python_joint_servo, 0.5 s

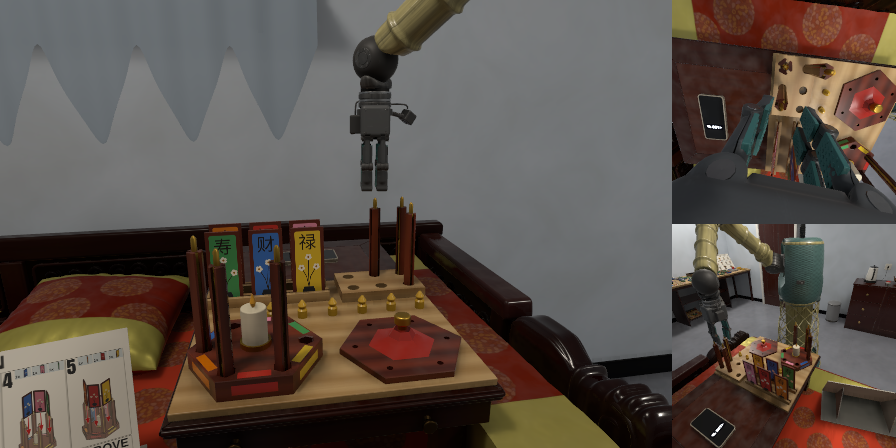R joints 131 27 19 84 -39 -56 -38, 851 -340 465, 0 1 -100, -83 56 0, 38. Torso joints 667. Base. Camera 166 191 599, 82 -52 -25, -54 -84 -1
arm.servo_j([2.278, 0.463, 0.337, 1.474, -0.683, -0.972, -0.666])
arm.gripper.move(0.038)
torso.move(0.667)
base.move(0.000, 0.000, 0.000)

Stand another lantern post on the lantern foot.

arm.servo_j([2.257, 0.469, 0.335, 1.458, -0.691, -0.969, -0.676])
